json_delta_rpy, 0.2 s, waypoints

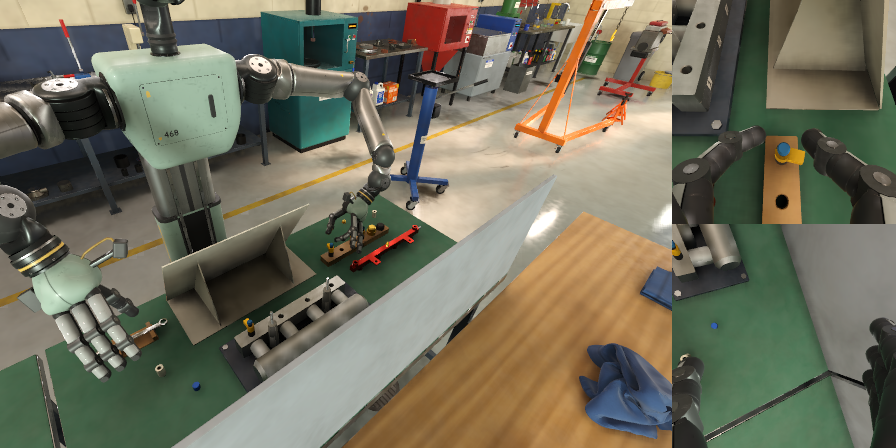R 578 -316 351, 42 27 -87, 90 -26 36, 126, tips 0 -75 145, 23 74 147, 0 74 147, -23 74 147. L 386 300 117, -4 -77 -63, -100 5 -1, 28, tips 0 23 145, 23 -102 129, 0 -22 147, -23 -102 129. Base. Camera 1022 -284 833, -58 54 -61, 65 76 5

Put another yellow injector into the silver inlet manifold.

{"right": {"position": {"x": -0.2, "y": -0.1, "z": 0.1}, "thumb": {"thumb_x": 0.0, "thumb_y": 0.1, "thumb_z": 0.0}, "index": {"index_x": 0.0, "index_y": -0.1, "index_z": 0.0}, "middle": {"middle_x": 0.0, "middle_y": -0.1, "middle_z": 0.0}, "ring": {"ring_x": 0.0, "ring_y": -0.1, "ring_z": 0.0}}, "left": {"position": {"x": -0.9, "y": -0.6, "z": -7.7}, "rotation": {"roll": 0.0, "pitch": 0.1, "yaw": 1.0}, "thumb": {"thumb_x": 0.0, "thumb_y": 0.1, "thumb_z": -0.1}, "index": {"index_x": 0.0, "index_y": 0.4, "index_z": 0.3}, "middle": {"middle_x": 0.0, "middle_y": -0.1, "middle_z": -0.1}, "ring": {"ring_x": 0.0, "ring_y": 0.4, "ring_z": 0.3}}, "base": {"forward": 0.0, "left": 0.1, "turn_left": 0.0}}
